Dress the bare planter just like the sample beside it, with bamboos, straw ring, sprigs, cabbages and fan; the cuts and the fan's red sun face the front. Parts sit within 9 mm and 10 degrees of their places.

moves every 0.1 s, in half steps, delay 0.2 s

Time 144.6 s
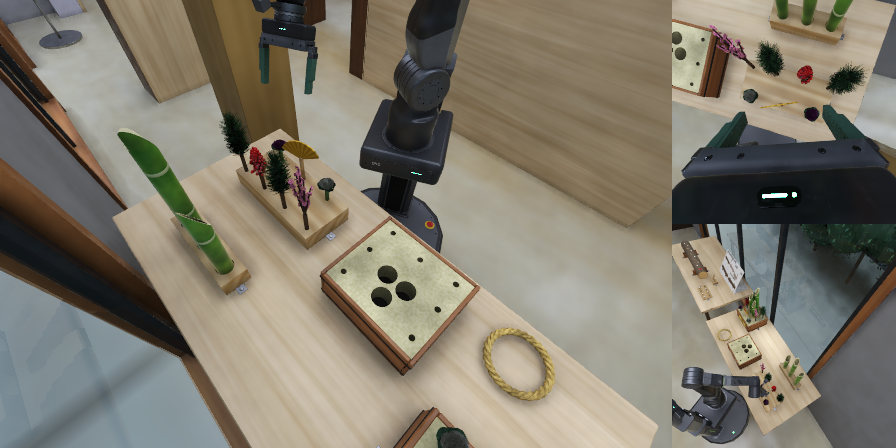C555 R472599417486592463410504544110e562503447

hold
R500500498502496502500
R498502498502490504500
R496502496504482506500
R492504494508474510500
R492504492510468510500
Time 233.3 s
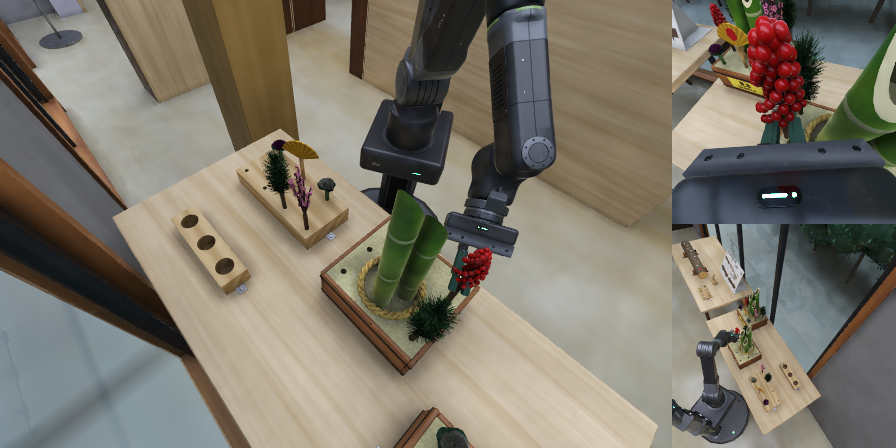C555 R555629301469559425407500538010e566516395

hold
hold
hold
hold
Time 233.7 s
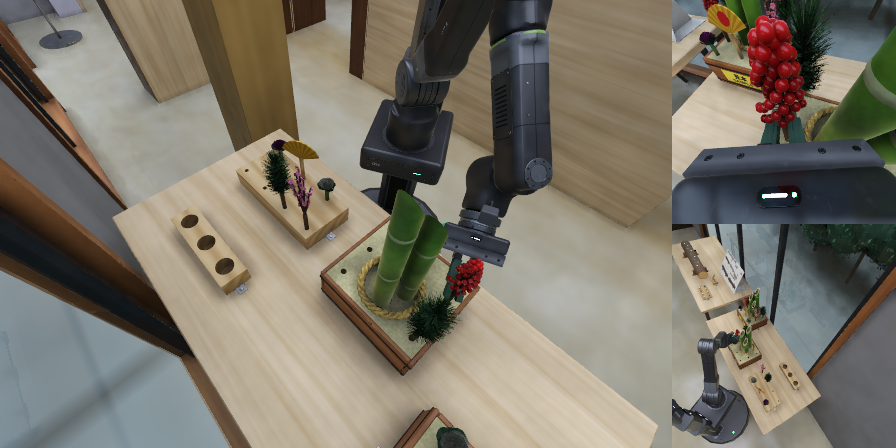C555 R555633301469559425407500538010e567517393

hold
R498498502
R496498504500502500500
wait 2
R500500502
R500506502
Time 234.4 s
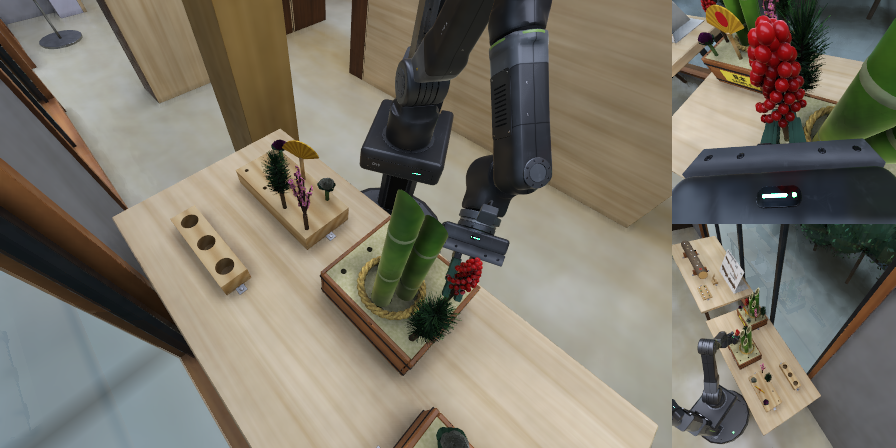C555 R554633301469559426408500538010e567517393

R500514502
R500518502
R498522502
R498526502
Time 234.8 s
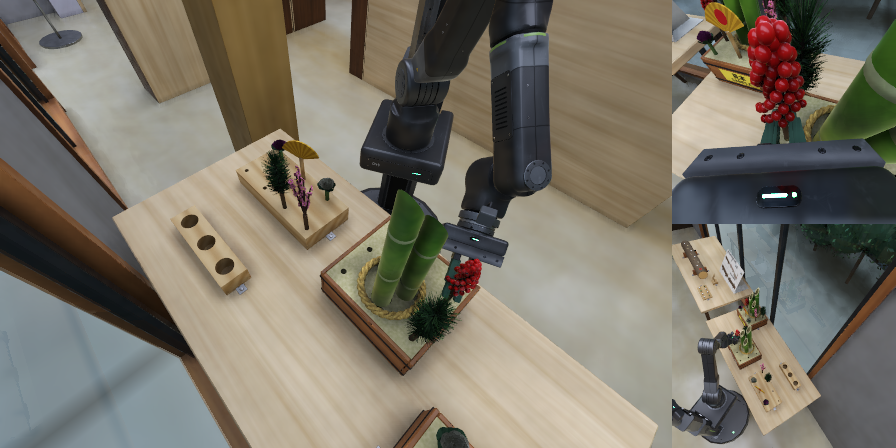C555 R554635301469559426408500538010e567519391

R500534504
R500544502
R500550502
R500544502
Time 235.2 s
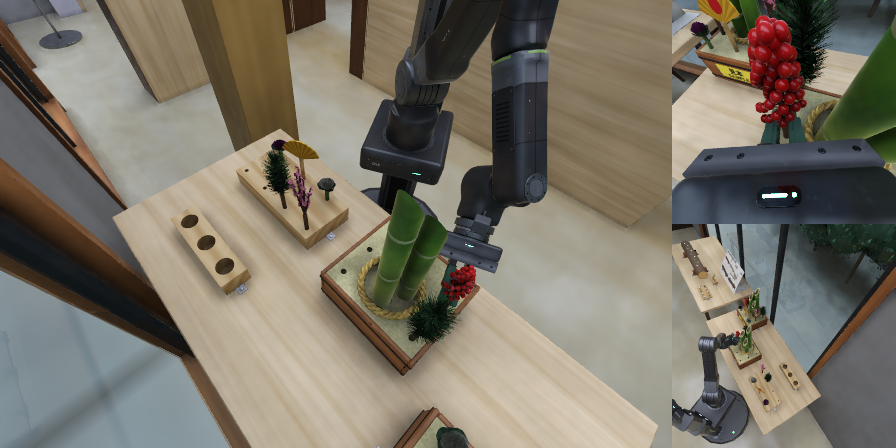C555 R554642301469559426408500538010e570523385

R500532504
R498516502
R498504502
hold
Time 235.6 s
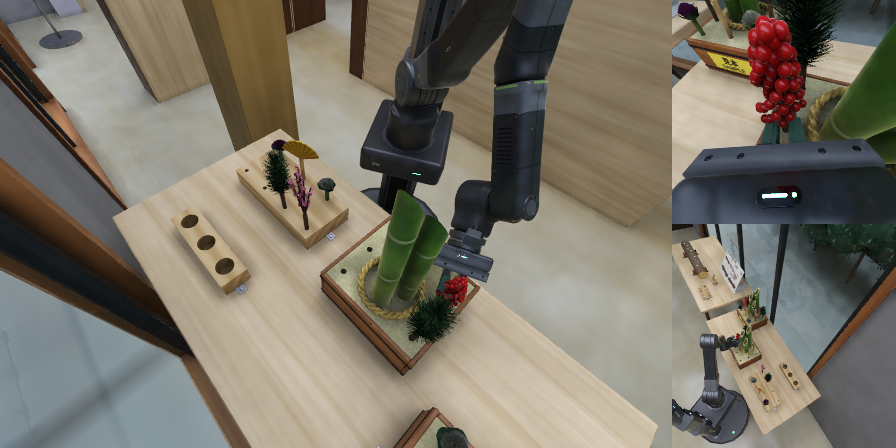C555 R554651301469559426408500538010e572528378

hold
R500498502500500500517
hold
hold
hold
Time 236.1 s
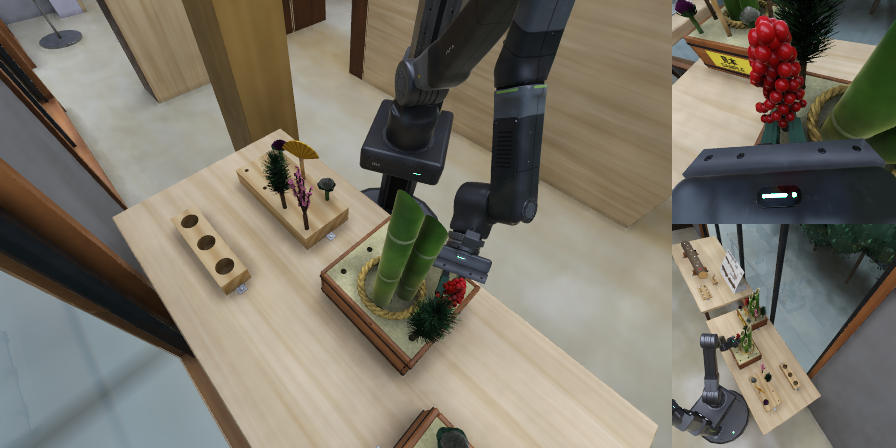C555 R554651301469559426408499539010e572528378

hold
hold
hold
hold
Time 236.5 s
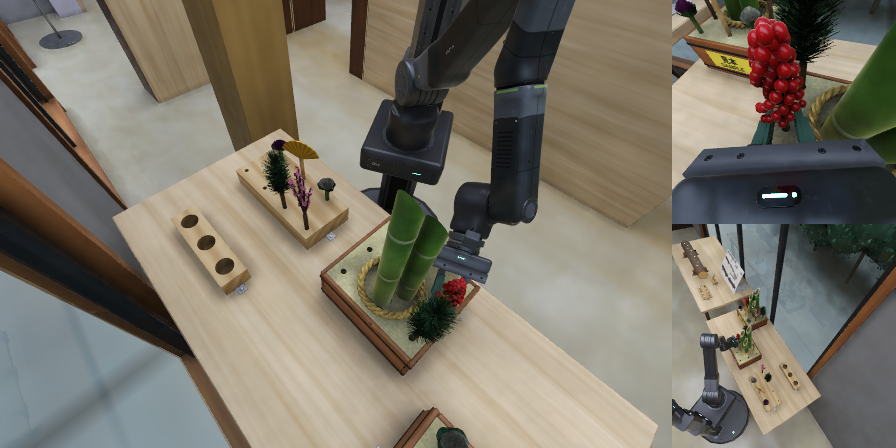C555 R554651301469559426408499538027e572528378

R505488518
R512474535
R519456553
R517448565500498498500
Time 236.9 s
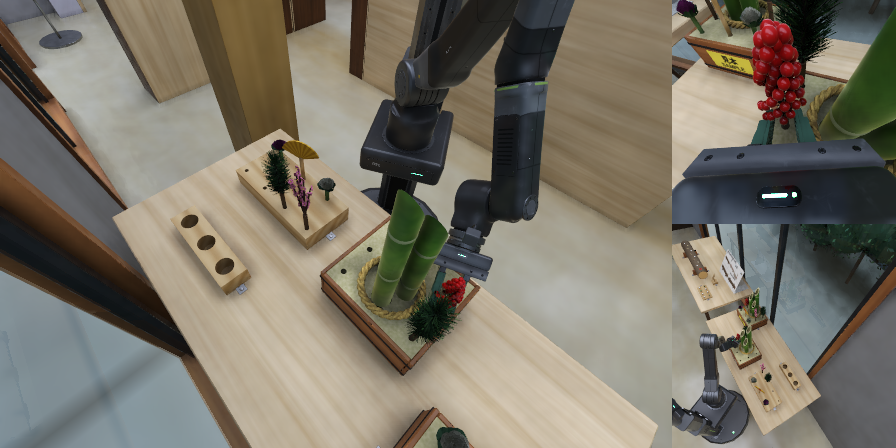C555 R556649304469559426408499538027e573525382

R496444576504494498500
R470444582510490498500
R446450581512486495500
R432456577510484494500
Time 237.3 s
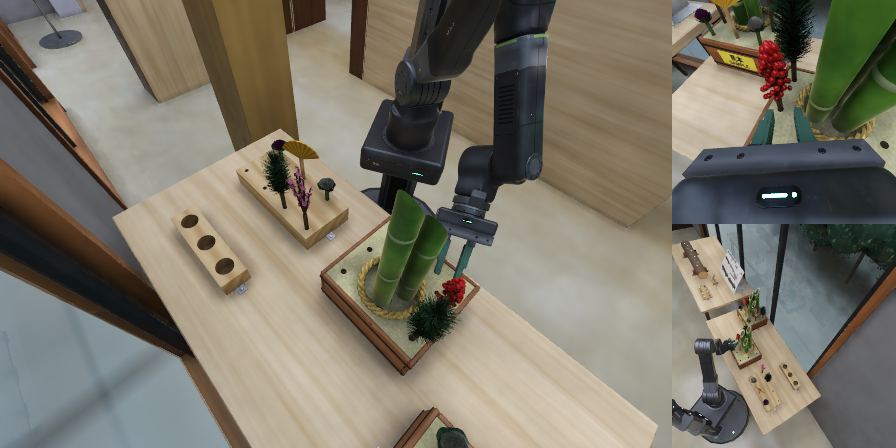C555 R555637319472562426406499535027e568514400

R425462576510484496500
R426466578508484496500
R426470578506484496500
R428474580506484498503
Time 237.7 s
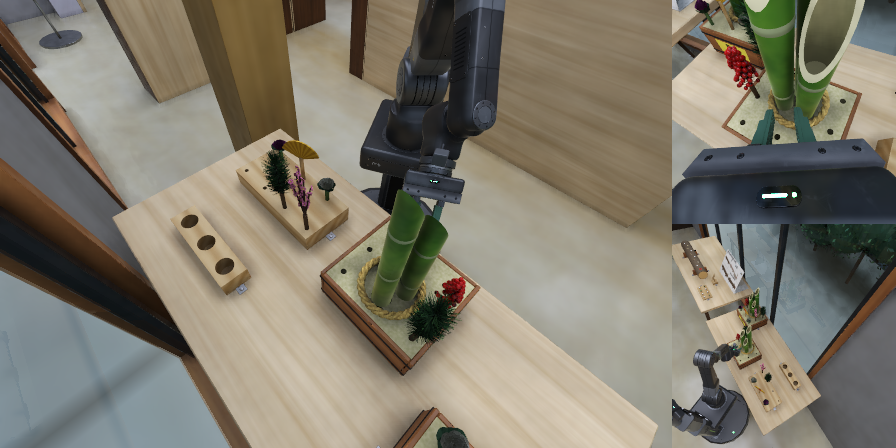C555 R540629336484567428403501523027e557506422

R428476582504484500500
R428478583502484500500
R428480582502484500500
R430482581502484500500
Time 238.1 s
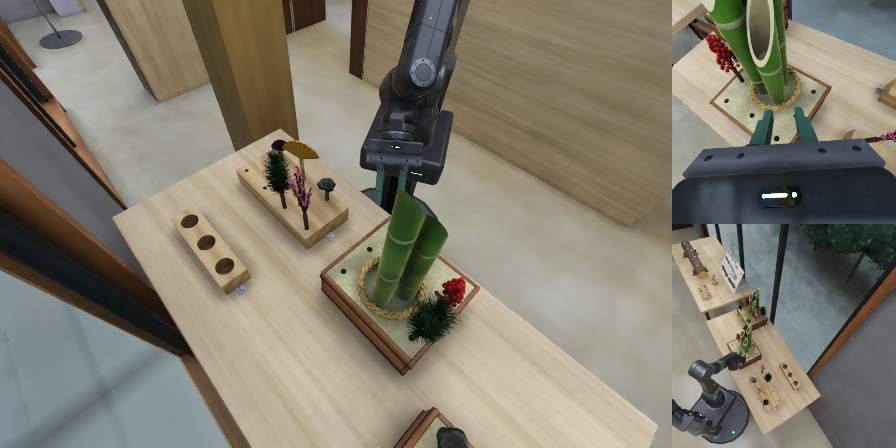C555 R525623353494569428401502511030e556503439

R428482582500484502500
R424482582500484502503
R422486578500486500500
R419490574500486500500
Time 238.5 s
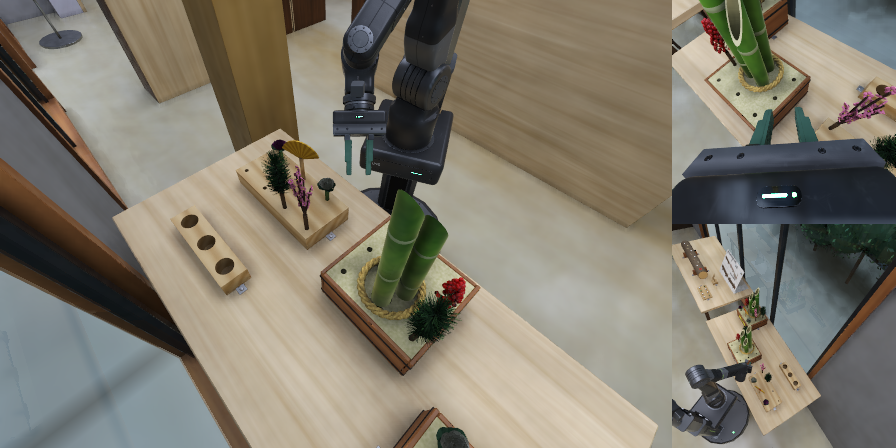C555 R510619371502569428400502498033e557503444

R415496572500484500500
R413502570500482500500
R411510566498480500500
R409520560496480498503
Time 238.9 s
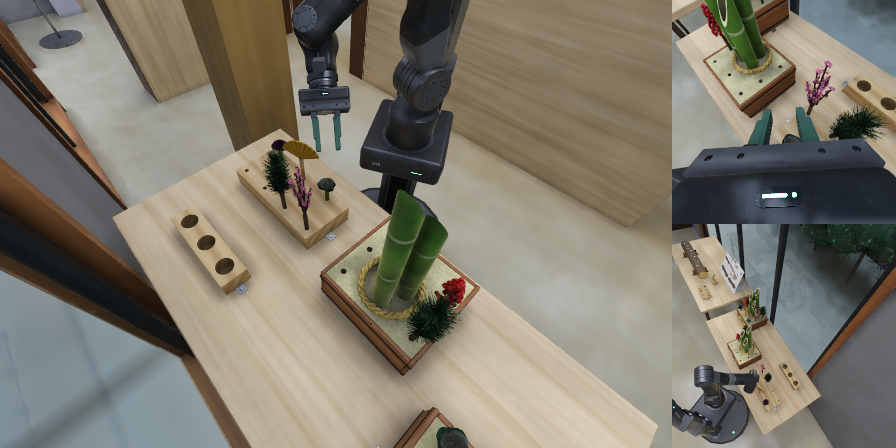C555 R493617387511569428401502486033e545504441

R408534552496478498500
R412546542494476498500
R419560528494476498500
R427574515494476498500
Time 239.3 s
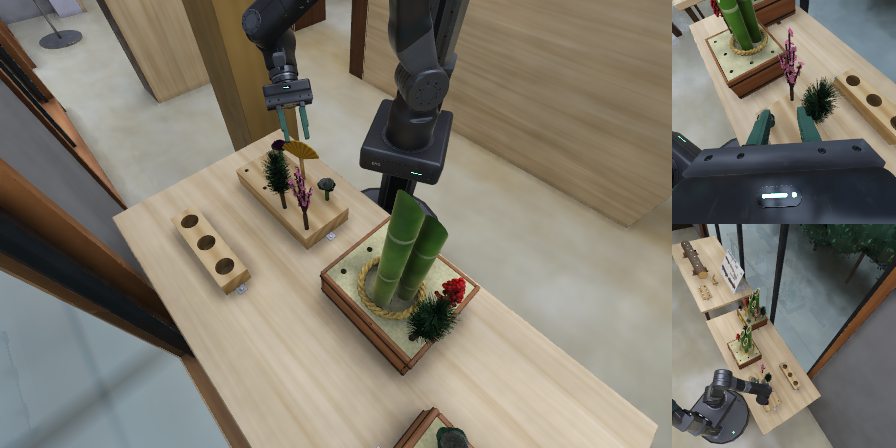C555 R473623398524565428405502470036e518511440

R440586497492474498500
R457592480492474498500
R476590463494480500500
R494578454494486502500
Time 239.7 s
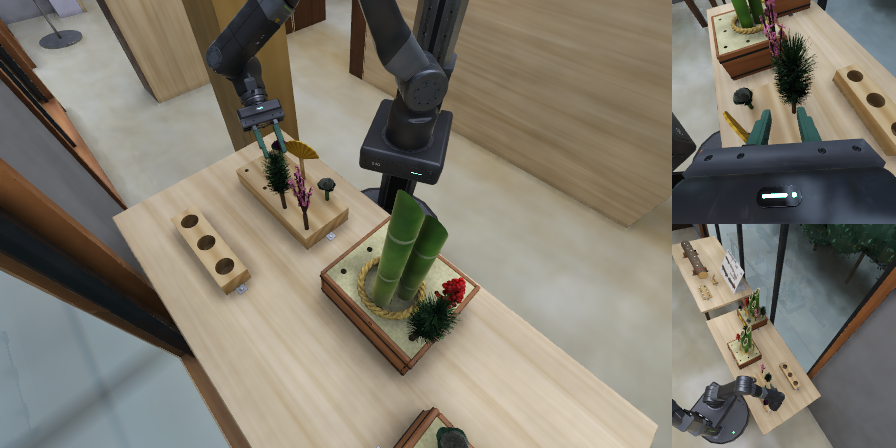C555 R460641399539561431412502452036e491528436

R506556460496492502500
R511534471498496500500
R509514486
hold
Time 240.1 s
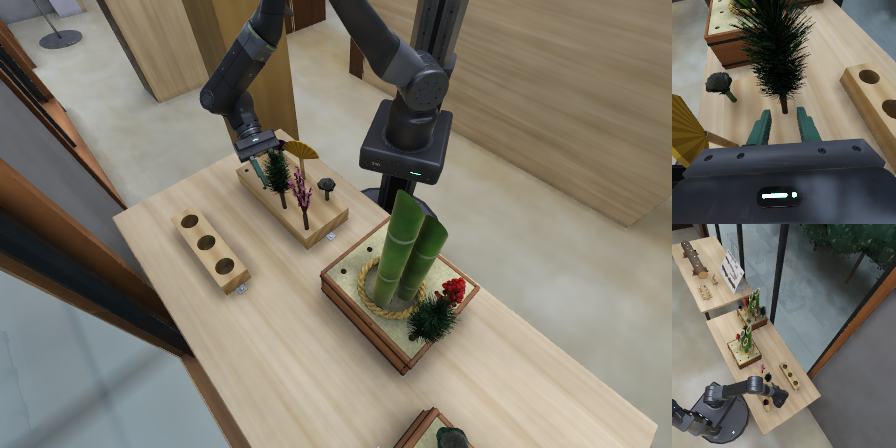C555 R460654390544559432416500445036e481538430

hold
hold
hold
hold
R504500500
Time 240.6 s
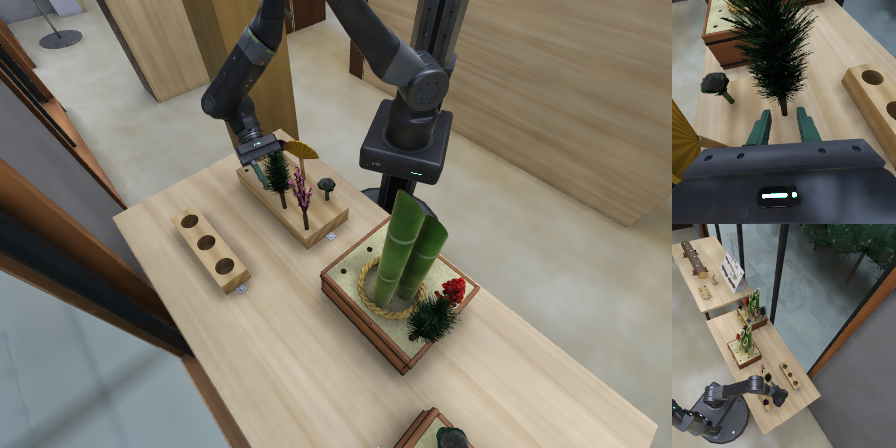C555 R460654390544559432416500446036e481538429

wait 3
R510508490
R517518479
R523526469
R524528465
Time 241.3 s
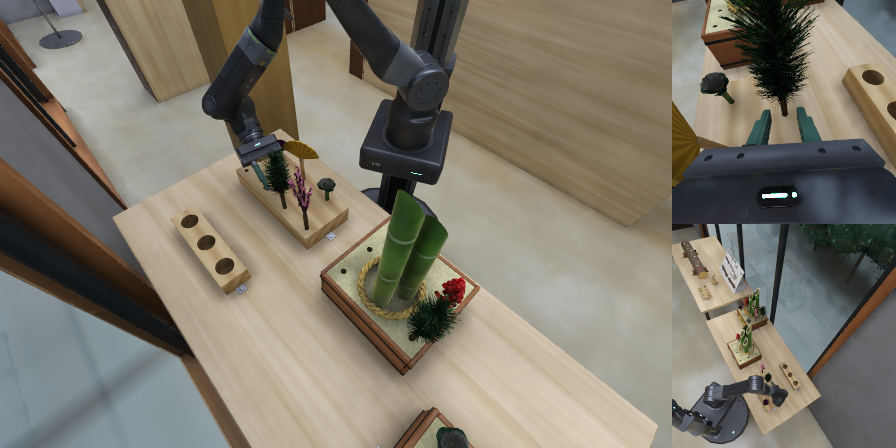C555 R461656388544559432416500446036e481539428

R523524469
R515518479
R508510490
R504502498
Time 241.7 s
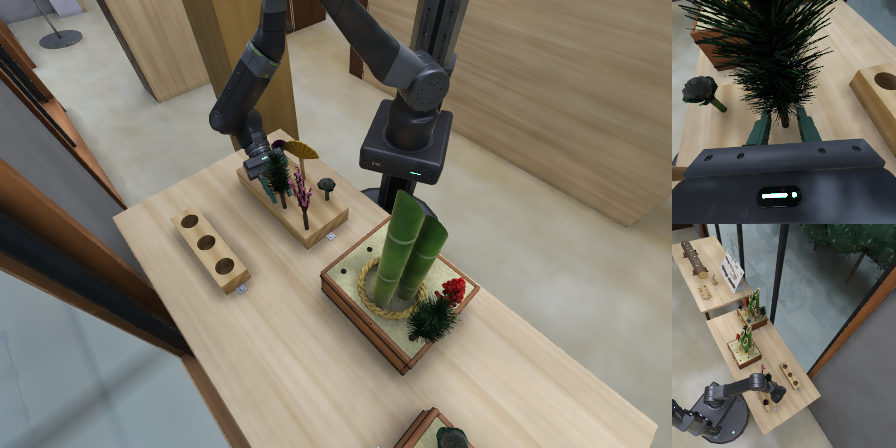C555 R466661382544559432416500446036e480542423

hold
R502498502500500500463
hold
hold
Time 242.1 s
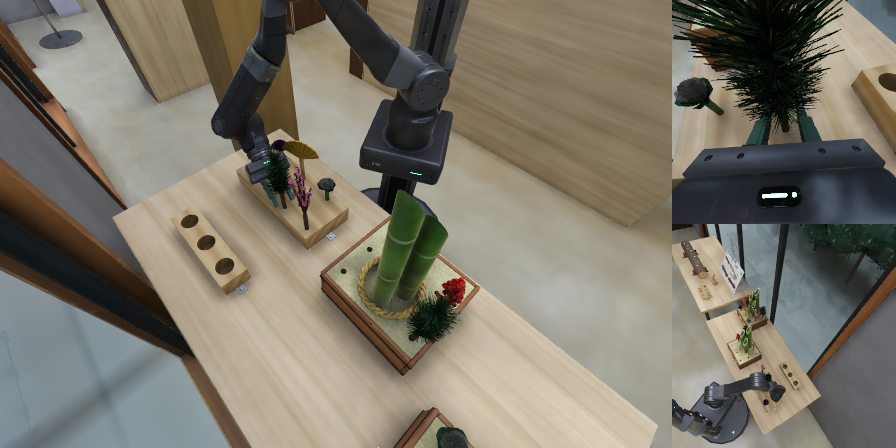C555 R466662381544559432416500446036e479542422

hold
hold
hold
hold
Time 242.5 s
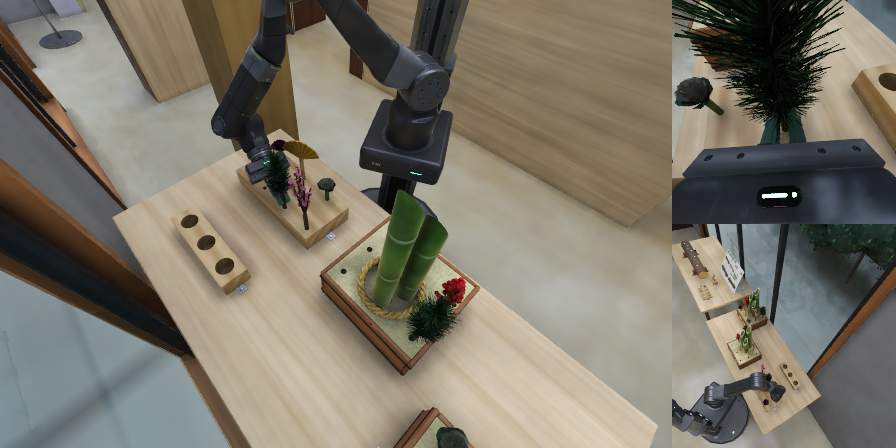C555 R466662381544559432416500446011e479542423

hold
R502478500
R502456500
R502436500
R502430498
R499438482500496500500
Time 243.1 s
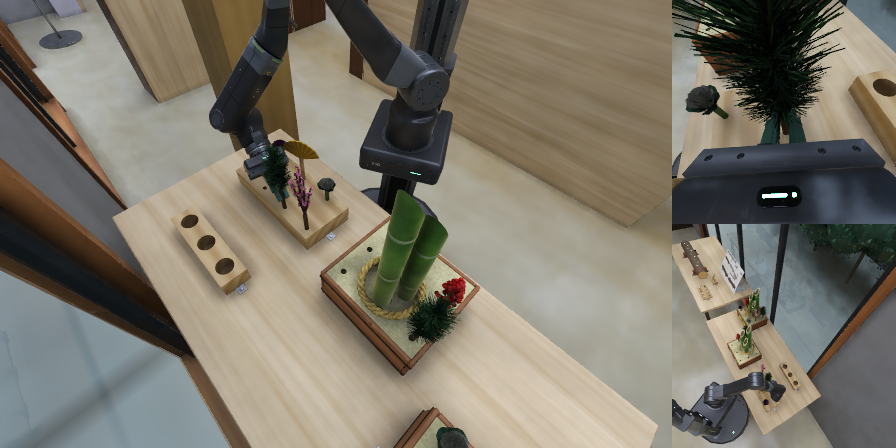C555 R466655381544559432416500446011e484536424

R492454460500492498500
R489464432500488498500
R492466412502486498500
R501468400502484498500
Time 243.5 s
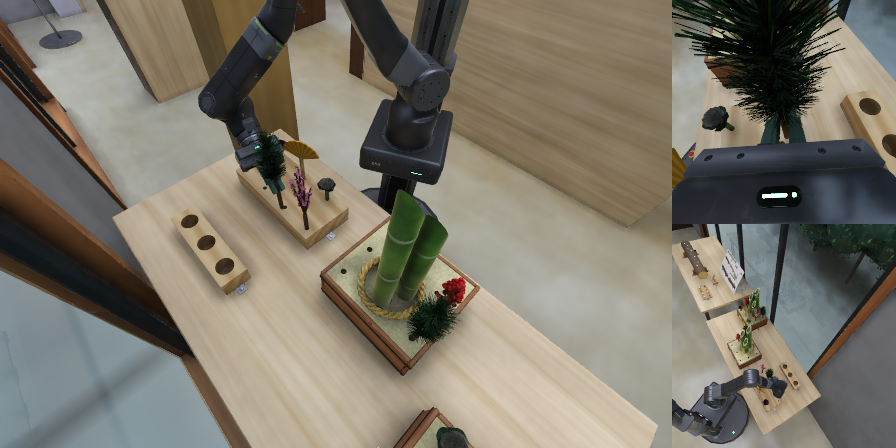C555 R464644373548559435419501441011e490532420

R511470395502482498500
R525472397500482500500
R539474400500482500500
R556476409500484500500
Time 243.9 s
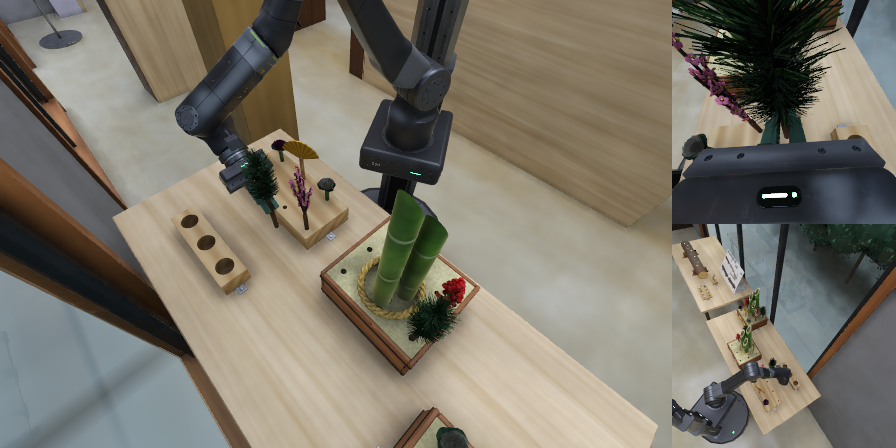C555 R466638351557559443427503431011e493534408

R568476417498484502500
R583476428496484502500
R593480440498484502500
R602484455498486502500
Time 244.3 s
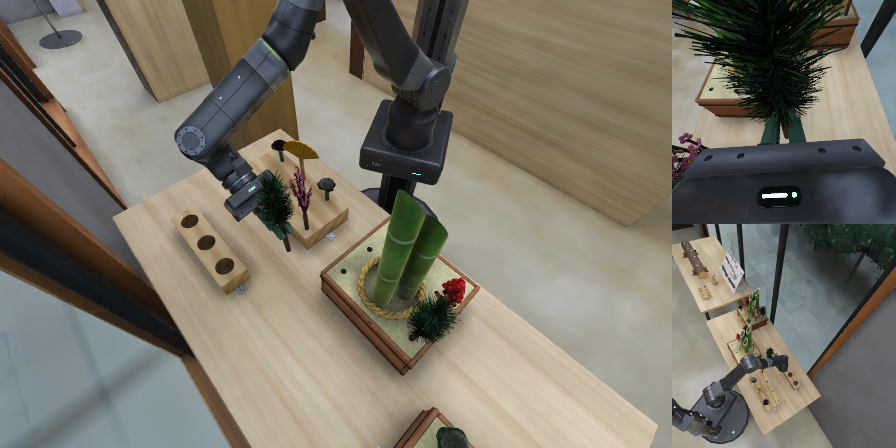C555 R480633332563560450437502423011e502533398

R605486469496488500500
R597492483496490500500
R580498492498492500500
R552508498498494500500
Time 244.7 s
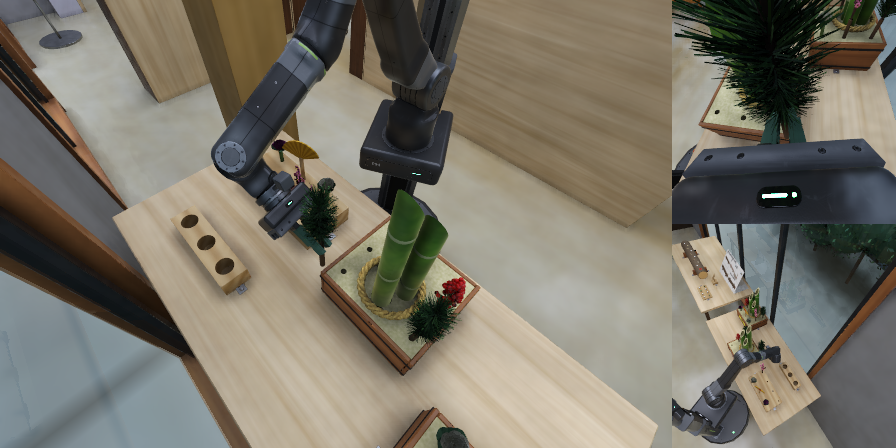C555 R501631325567559455444500417011e513528394

R526514501
R510512504
hold
R502498502
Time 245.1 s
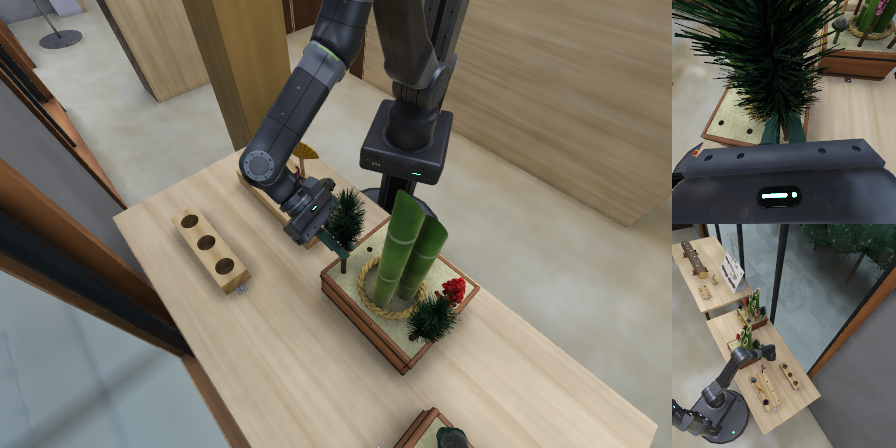C555 R508633324568559456446500416011e515528393

hold
hold
R500506502
R500516502
R502520502
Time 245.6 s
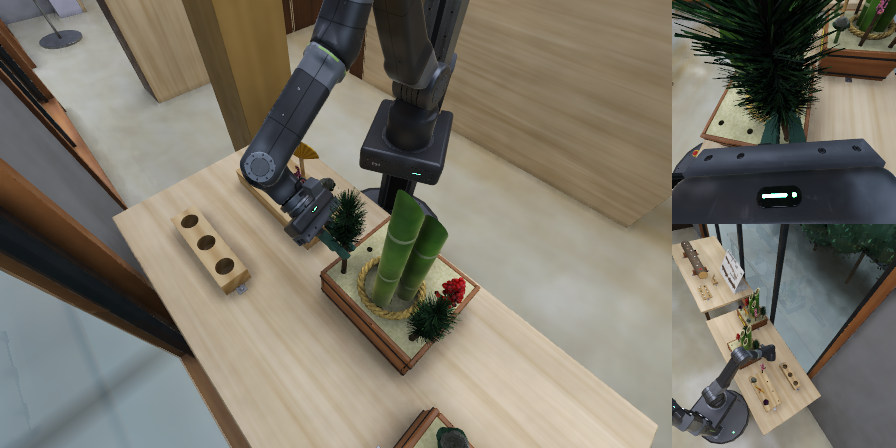C555 R508634325568559456446500416011e515528392

R502520502
R502526502
R500534502
R500544502
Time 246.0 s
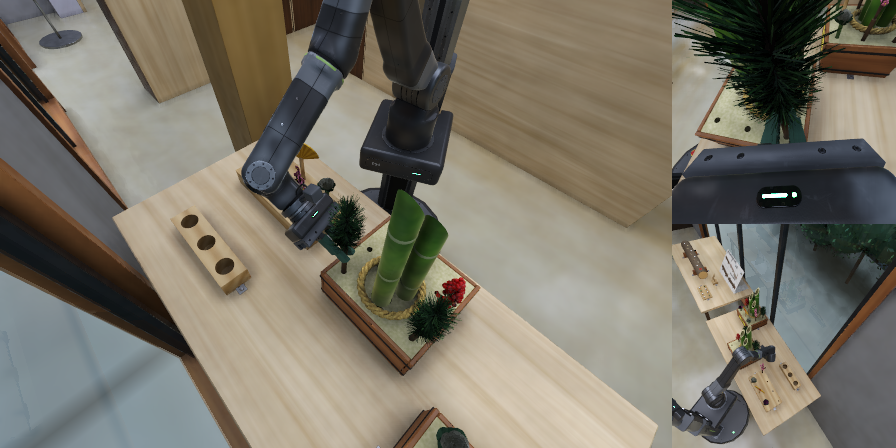C555 R509639325568559456446500416011e513531390

R502550502
R502544502
R502534502
R500518500
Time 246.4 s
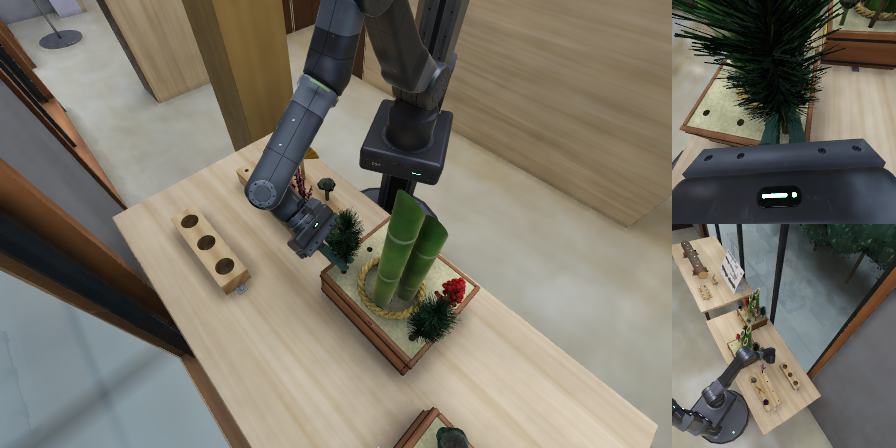C555 R508649325568559456446500416011e509536386

hold
hold
R502496502500500500500
R502498502500500500517
hold
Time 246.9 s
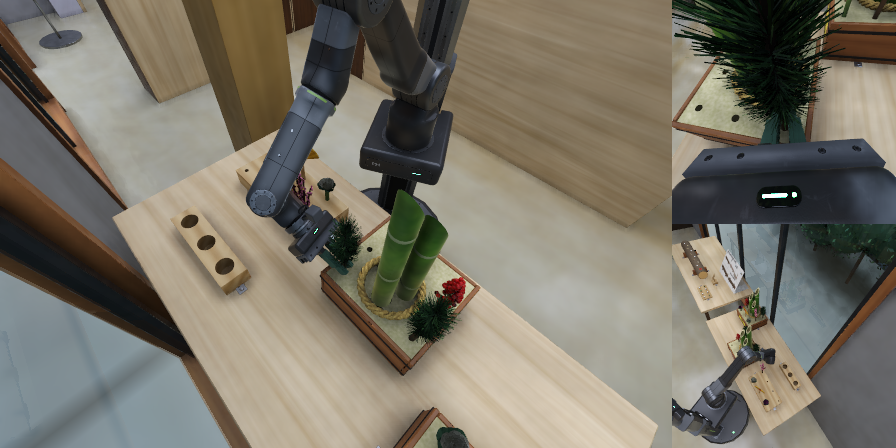C555 R508651325568559456446500416011e508538385

hold
hold
hold
hold
hold
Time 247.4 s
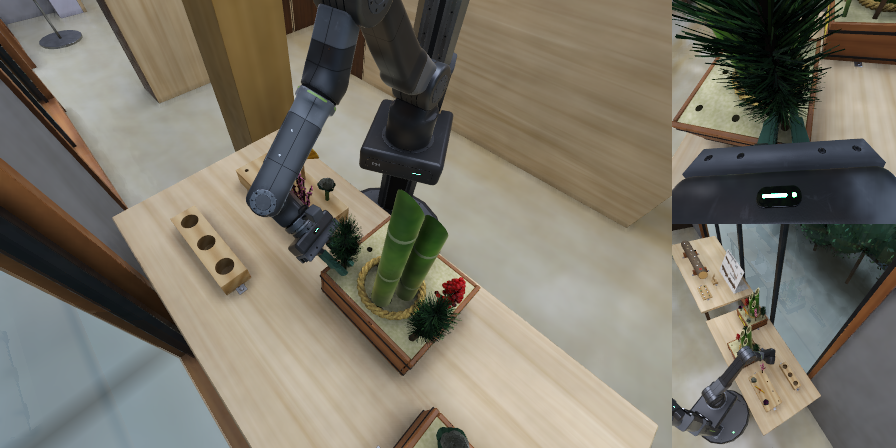C555 R508651325568559456446500416027e508538385

hold
R488486511
R475474519
R461466526
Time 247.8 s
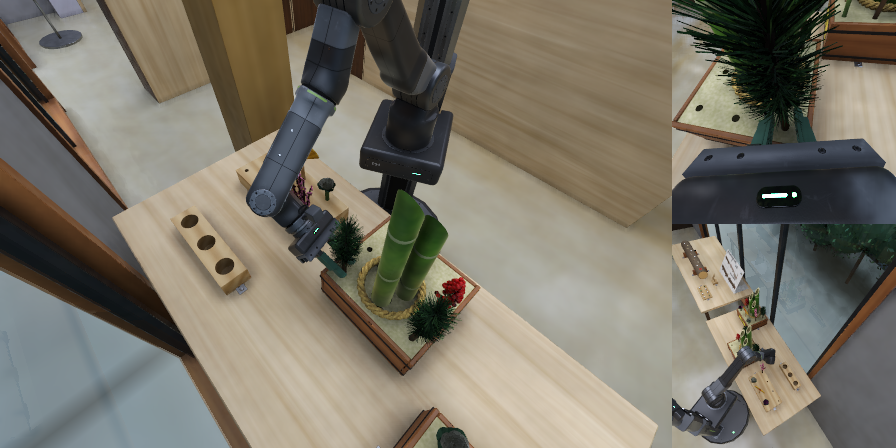C555 R508651325568559456446500416028e508538385

R457468524
R445482515500506500500
R432498505500510500500
R414516512502514500500
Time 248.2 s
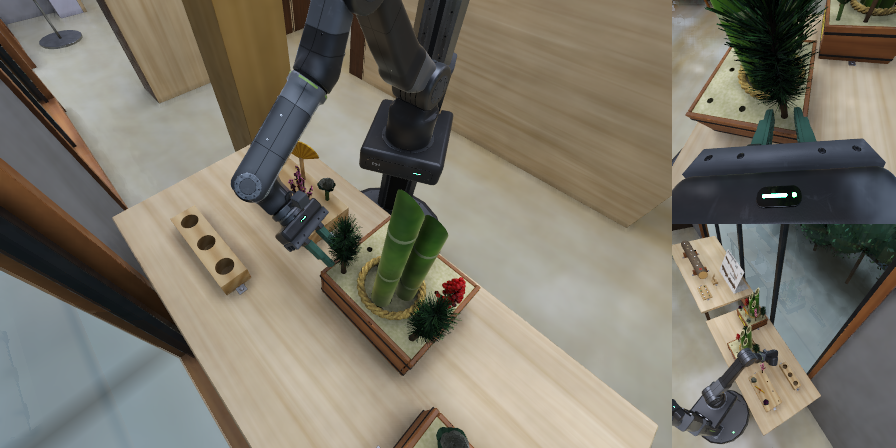C555 R499645329568559456446500416028e505536391

R403526525502516502504
R406528544500516502500
R419528564498516502507
R436528583500516502500
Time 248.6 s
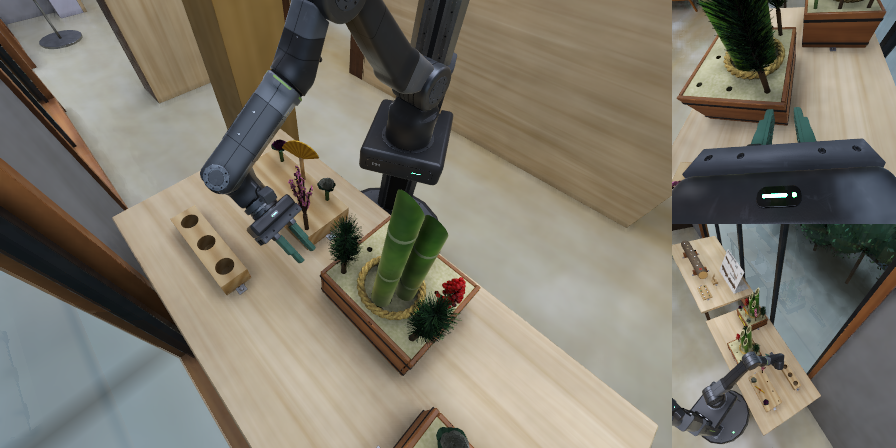C555 R480649333563560450437500422028e494542394

R454524594500516502503
R483514603500518500500
R507506604498520500500
R531500595498522500500
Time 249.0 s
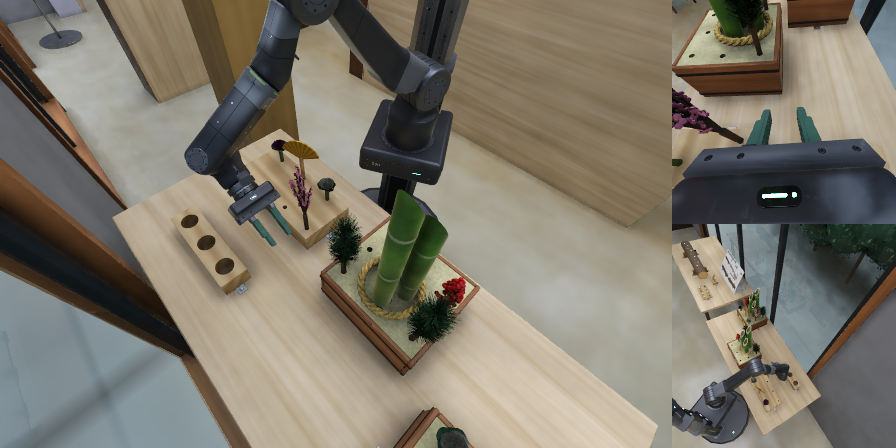C555 R467654351556560442428500430036e486542406

R546496578500522498500
R546496550502516498500
R537500524502510500500
R520502507
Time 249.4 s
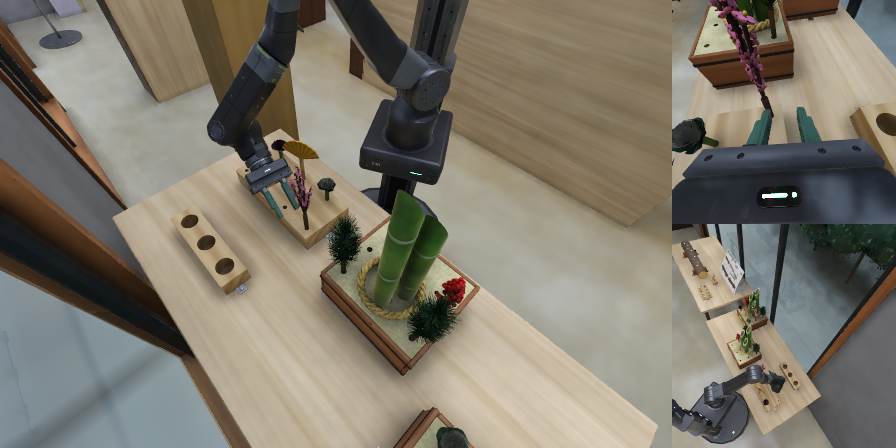C555 R474654369546558433418500443036e488535417

R508500502500502500500
hold
hold
R508508492500496500500
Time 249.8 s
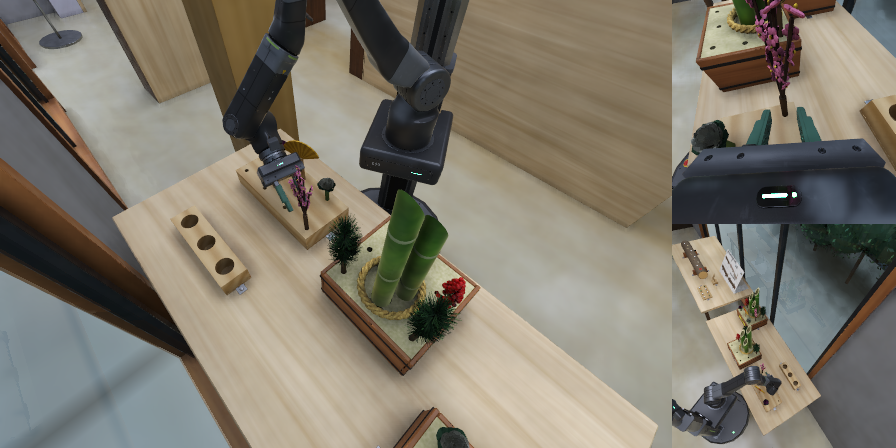C555 R477655371544559432416500446036e489534417

R515518479500492500500
R523526471500492500500
R524528467500494500500
R523526471
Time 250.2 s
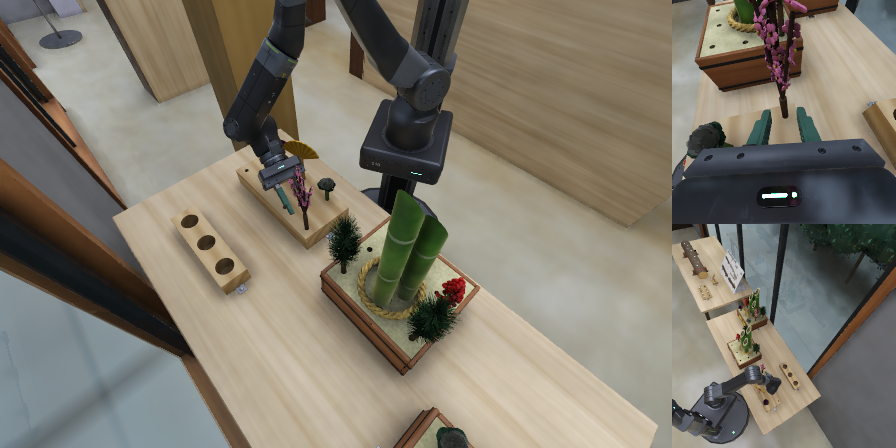C555 R479657368546559434418500443036e488536413

R517518479
R512508491
hold
hold
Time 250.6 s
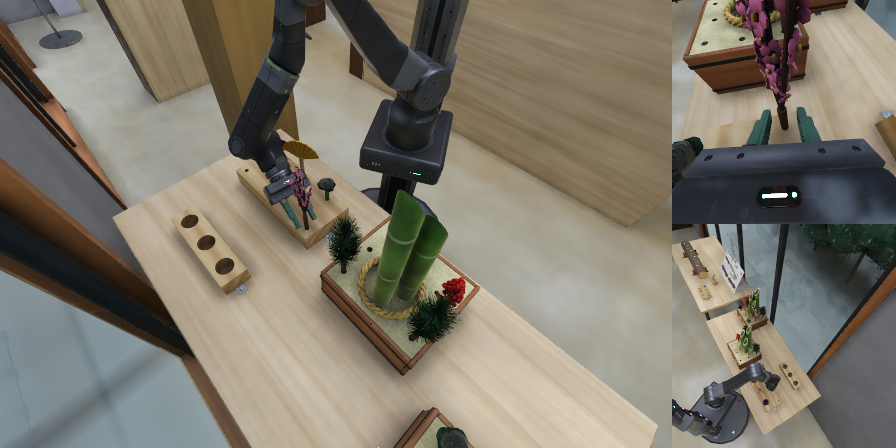C555 R483662363548559435419500441036e487539409

R502498500500500500464
hold
hold
hold
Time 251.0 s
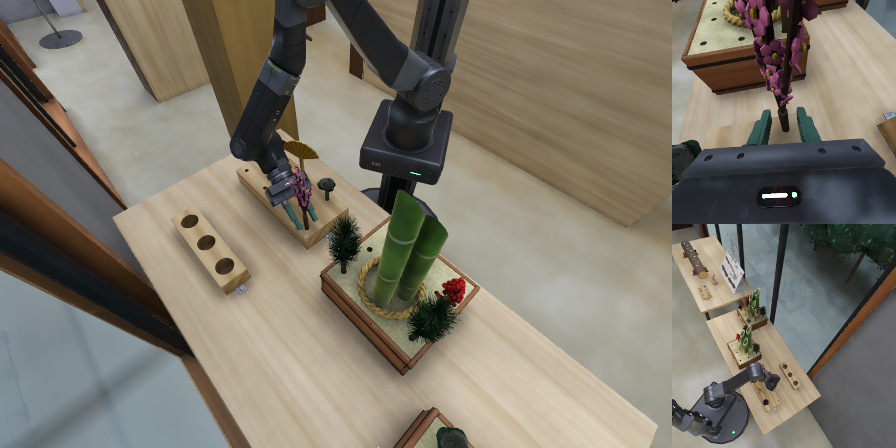C555 R483662363548559435419500441031e487539409

hold
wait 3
R502478502
R502456502
R502436502
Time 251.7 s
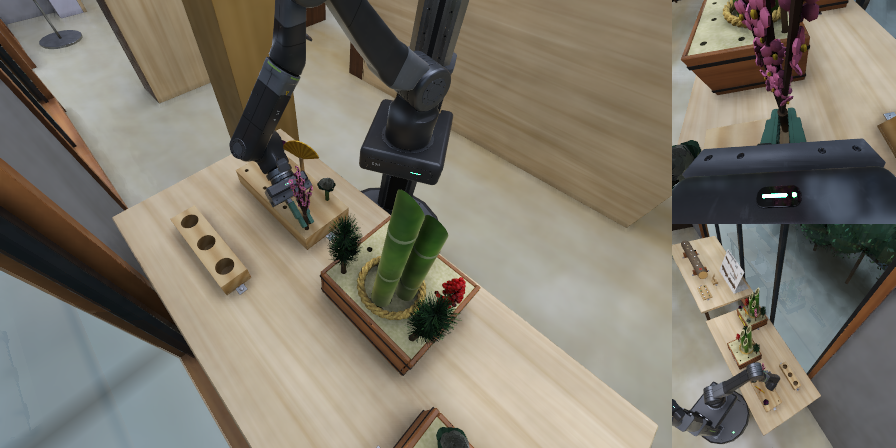C555 R483662363548559435419500441011e488538409

R504430498
R516438489500504500500
R533450476500510500500
R556454463500518500500
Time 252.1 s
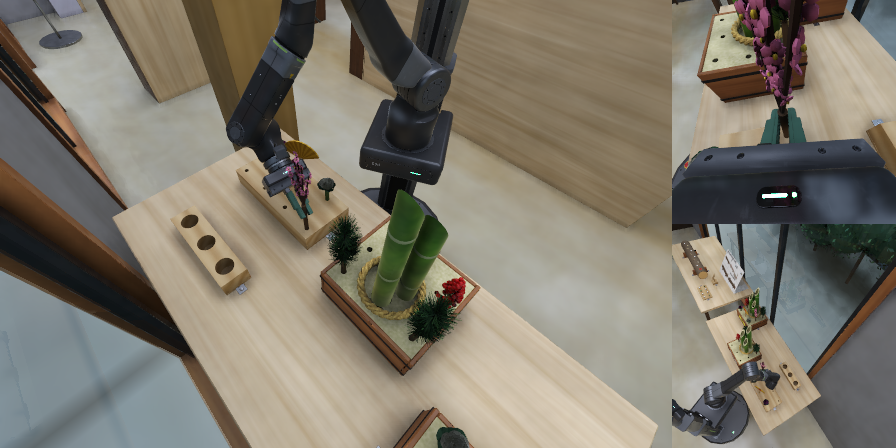C555 R484649362547559434419500441011e498529413

R576454454500524500500
R586452452500526500500
R588452452498524500500
R588454448498524502500
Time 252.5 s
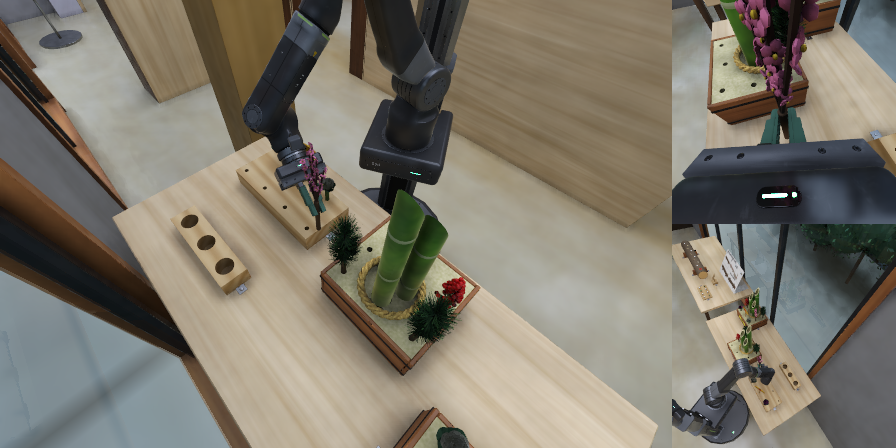C555 R496639354538559429411500454011e514518414

R588462446498524502500
R580476450498522500500
R566492461500520498500
R543508476500512498500
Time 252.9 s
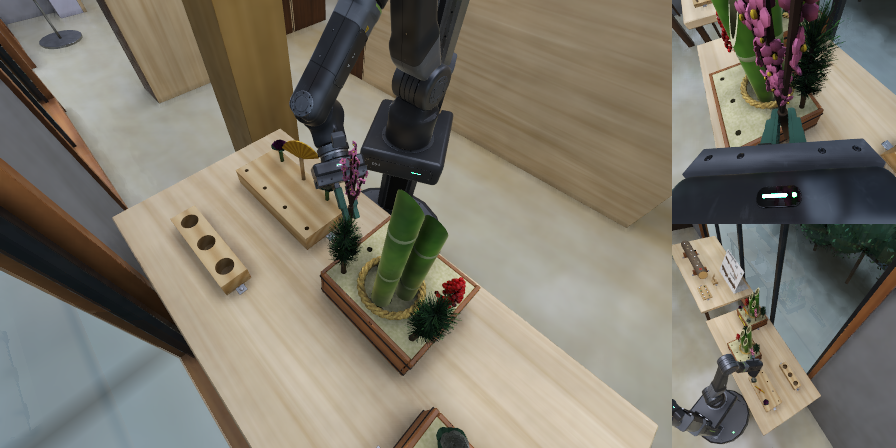C555 R515631342523559423405499470011e532511416

R522518489500506498500
R506514498
hold
hold
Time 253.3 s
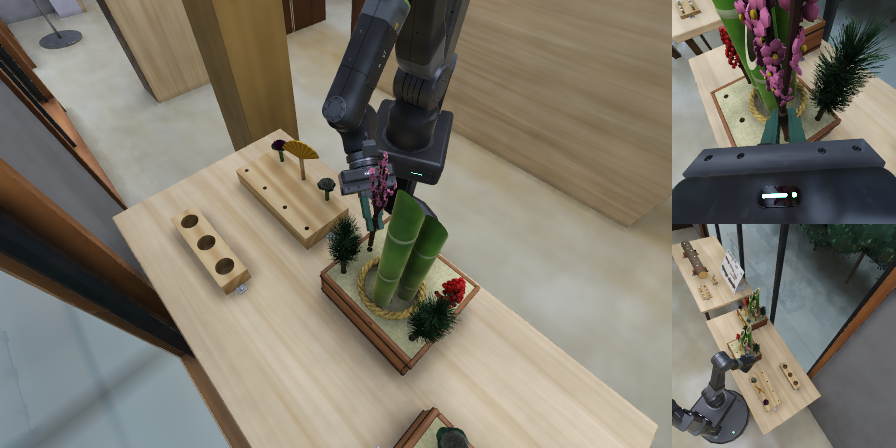C555 R523633338518559421402500478011e534511413

R498508502
R498516502
R498520500
R500522500
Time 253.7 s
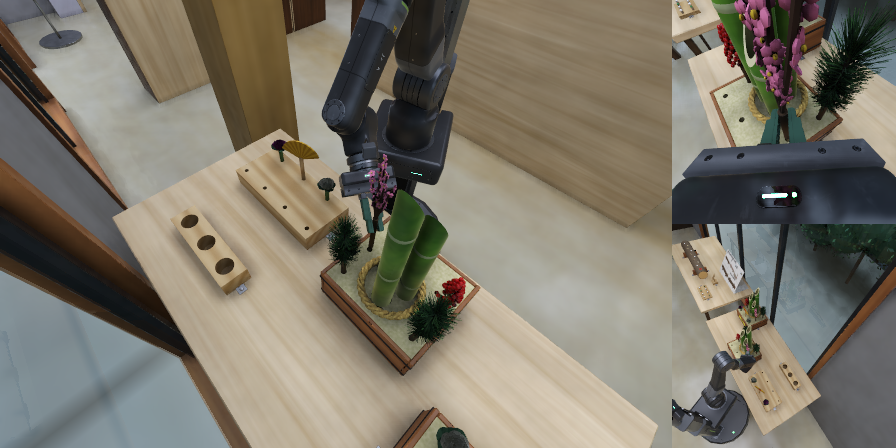C555 R522635338518559421402500478011e532512412

R500526502
R502534502
R502544502
R500552500
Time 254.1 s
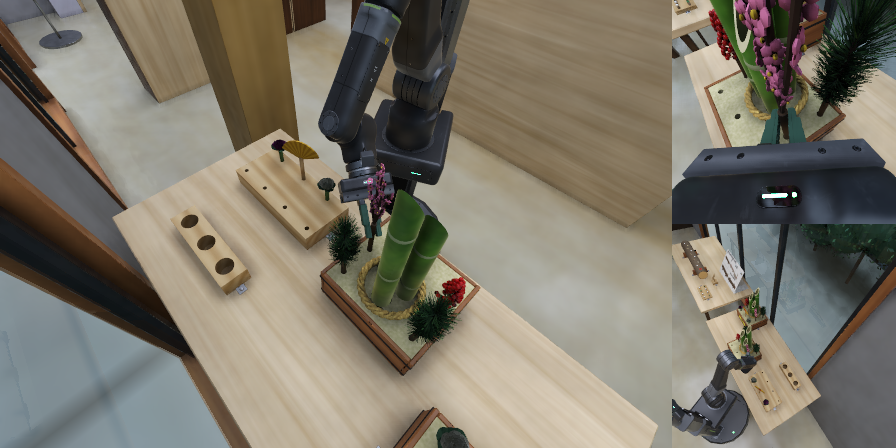C555 R522640338518559421402500478011e527516407

R500546500
R500534502
R500518502
hold
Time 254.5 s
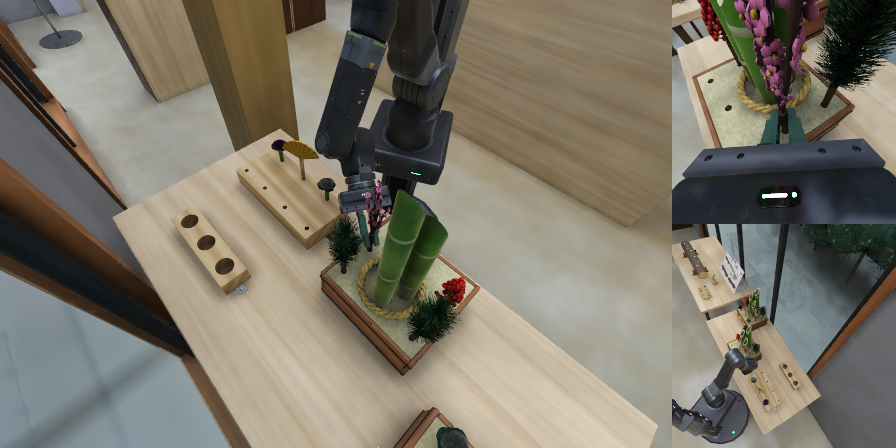C555 R522650338518559421402500478011e519523399

hold
hold
R502498502500500502517
hold
hold
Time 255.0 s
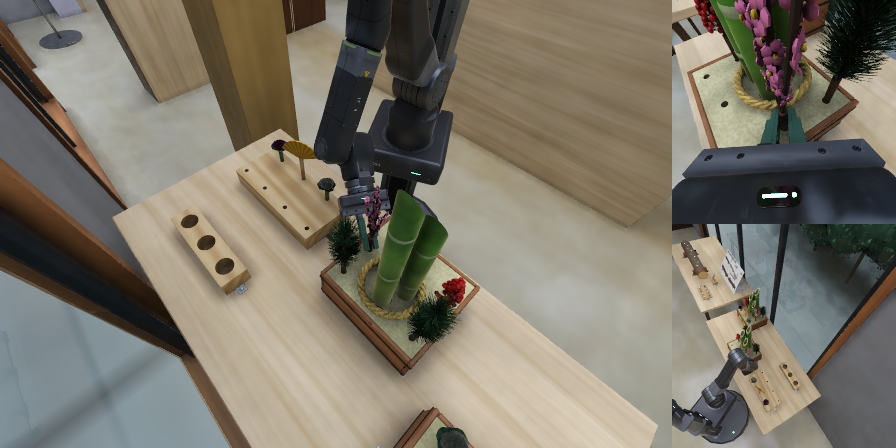C555 R522651338518559421402500478011e518523398

hold
hold
hold
R499488516
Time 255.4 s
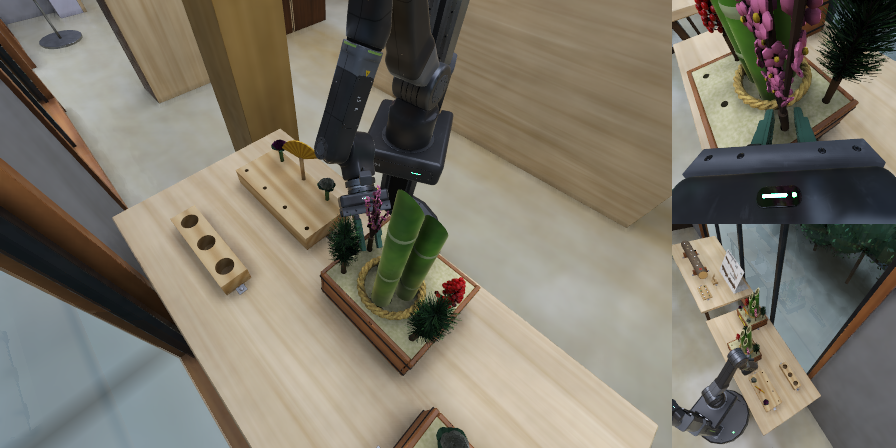C555 R522651338517559421402500478028e518523398

R494476534
R489460555
R481452569500502500500
R468454582504506500500
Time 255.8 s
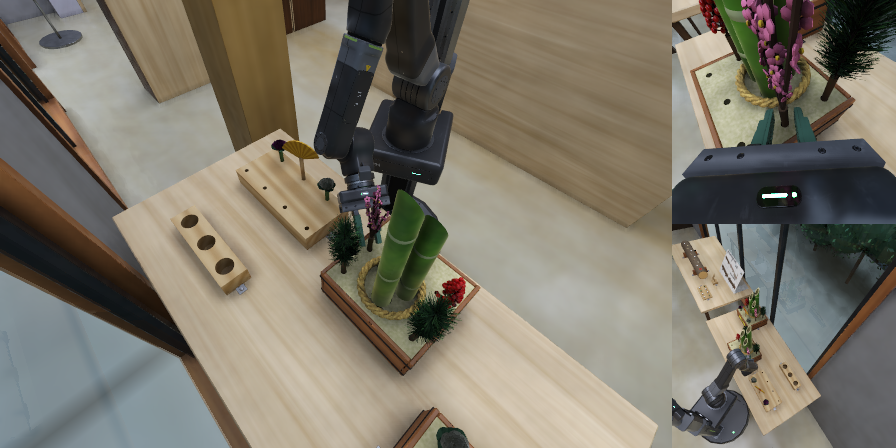C555 R521648343517559421402500478028e520519405

R452460586506510500500
R442466589508512500500
R436472589510514502507
R434474589512516501500
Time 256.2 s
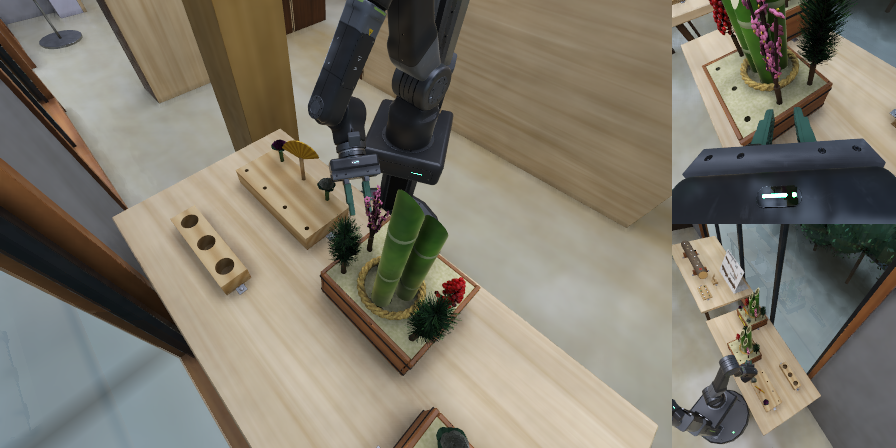C555 R513639360514561422401501483028e526511422

R434474589512516501517
R434474589510516504500
R436476589510516504528
R436480591512516501500
